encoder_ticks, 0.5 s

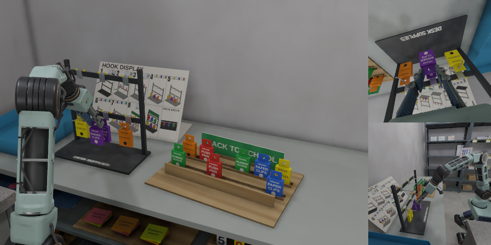R joints -14 19 23 89 -34 47 49, 602 271 155, 58 4 -81, -6 100 1, 34. Torso joints 191. Base. Camera -437 -622 780, 81 41 -43, 45 -89 -1
1887,2259,2313,3061,1658,2581,2604,34,191,0,0,2048

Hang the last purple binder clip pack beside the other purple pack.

1886,2300,2306,3013,1651,2584,2591,27,191,0,0,2048
